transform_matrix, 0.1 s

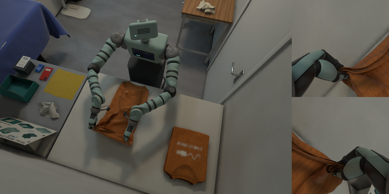R 806 -134 157, 48 0 -88, 88 0 48, 0, tips 13 30 105, 17 42 106, 2 42 105. L 808 112 157, 48 -1 -88, -88 1 -48, 0, tips 13 -30 106, 18 -42 106, 6 -43 106. Base. Camera 975 297 1315, -40 -13 -91, -32 95 1
right matrix: -0.002 0.880 0.476 0.806 1.000 0.002 0.001 -0.134 0.000 0.476 -0.880 0.157; gripper: 0.000; thumb: 0.013 0.030 0.105; index: 0.017 0.042 0.106; middle: 0.002 0.042 0.105
left matrix: -0.009 -0.879 0.477 0.808 -1.000 0.006 -0.008 0.112 0.004 -0.477 -0.879 0.157; gripper: 0.000; thumb: 0.013 -0.030 0.106; index: 0.018 -0.042 0.106; middle: 0.006 -0.043 0.106
base: 0.000 0.000 0.000

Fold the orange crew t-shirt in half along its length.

right matrix: -0.002 0.879 0.476 0.807 1.000 0.001 0.001 -0.134 0.000 0.476 -0.879 0.158; thumb: 0.016 0.058 0.092; index: 0.016 0.025 0.097; middle: 0.004 0.035 0.101
left matrix: 0.000 -0.877 0.481 0.809 -1.000 0.002 0.002 0.113 -0.003 -0.481 -0.877 0.158; thumb: 0.015 -0.060 0.092; index: 0.016 -0.024 0.097; middle: 0.005 -0.034 0.101
